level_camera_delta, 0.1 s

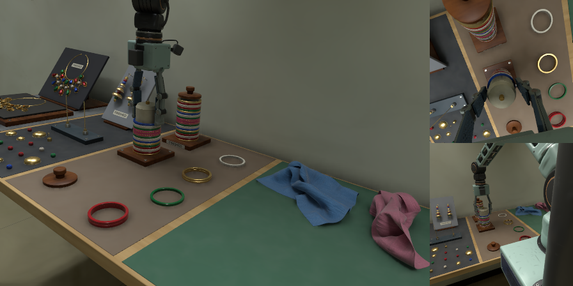R -154 237 841, 1 100 0, 78 -1 -62, 75. Base. Camera 355, 3 34 94, 100 -9 0

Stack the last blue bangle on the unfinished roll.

R500500500500500500513 B500500500
